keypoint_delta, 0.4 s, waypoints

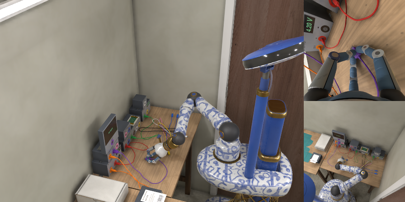R -78 1332 1440, -72 68 14, 66 74 -14, 7, tips 0 -3 144, 15 4 145, -15 4 145. Base. Camera 2189, -2 54 84, 100 4 0

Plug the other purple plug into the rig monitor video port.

R506475500504506495494496498t500508496i479493488m521493489 B500500500
